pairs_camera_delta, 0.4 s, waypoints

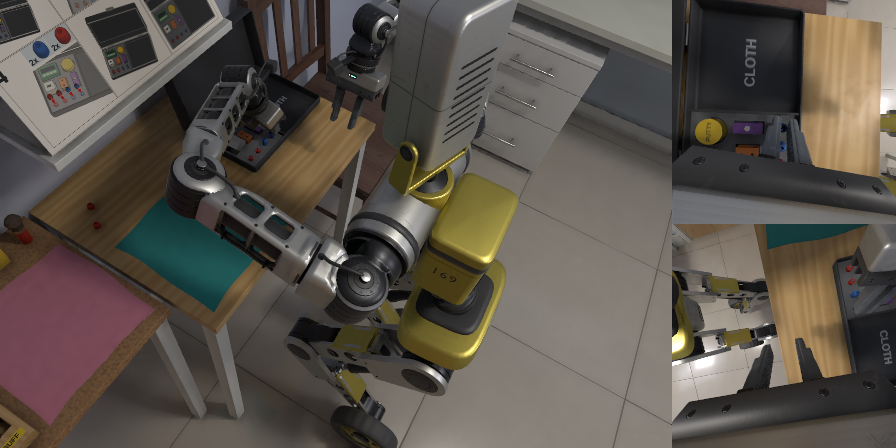R 16 -227 1123, -26 75 60, -86 -46 21, 32. L -149 -226 1207, 19 24 95, 76 58 -30, 10. Base. Camera 939, 9 -55 -83

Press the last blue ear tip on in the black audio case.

L: position x=+0 y=+1 z=+2 rotation rx=+0.1 ry=+0.0 rz=+0.0 grip=-10 | base forward=+0 left=+0 turn_left=+0.0
